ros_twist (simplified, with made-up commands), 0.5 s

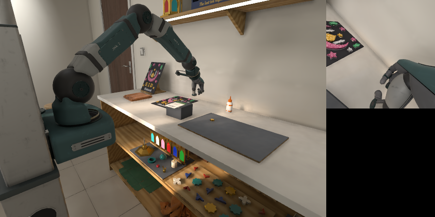R 750 69 112, 1 1 -100, 100 7 1, 10, tips 17 29 106, 17 65 108, 6 44 75. Base. Camera -72 -582 379, 61 73 -32, 76 -65 -2

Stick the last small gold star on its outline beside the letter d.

twist: {linear: {x: -0.078, y: -0.228, z: -0.114}, angular: {x: -0.18, y: 0.02, z: -0.10}}
gripper: {position: 0.010}
thumb: {thumb_x: 0.000, thumb_y: 0.000, thumb_z: 0.000}
index: {index_x: 0.000, index_y: 0.000, index_z: 0.000}
middle: {middle_x: 0.000, middle_y: 0.000, middle_z: 0.000}
cmd_vel: {linear: {x: 0.000, y: 0.000}, angular: {z: 0.000}}
